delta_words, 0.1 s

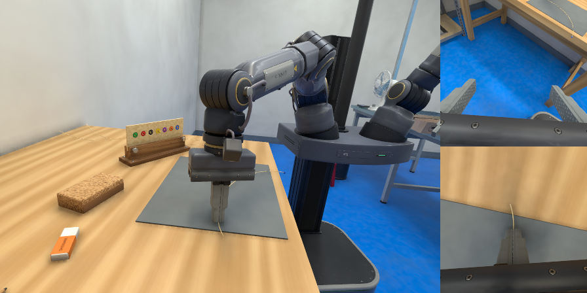R 15 261 398, 1 100 -9, -98 -1 -22, 0. L 651 139 628, -70 60 -39, -55 -10 83, 110. Camera 1077, 2 31 95, 100 -7 0

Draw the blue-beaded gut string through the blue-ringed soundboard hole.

R left 1 down 1 L right 0
